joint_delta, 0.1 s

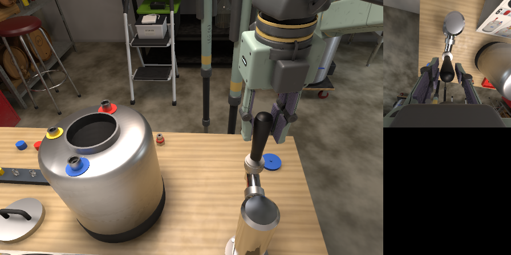R joints 8 114 75 81 68 107 105, 543 -422 282, 0 0 -100, -35 -94 0, 36. Torso joints 618. Base. Camera 744 -640 553, -66 31 -69, 46 89 -4

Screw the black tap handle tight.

R493526528499472476230500 B500500500
